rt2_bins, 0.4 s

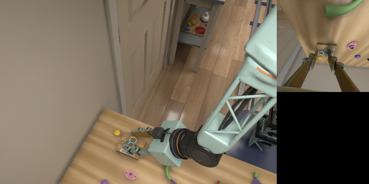R 638 546 46, 69 -5 -72, 8 100 0, 49. Camera 479 838 854, 24 -52 -82, -91 -42 0

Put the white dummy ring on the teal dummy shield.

0 128 128 128 128 128 128 169
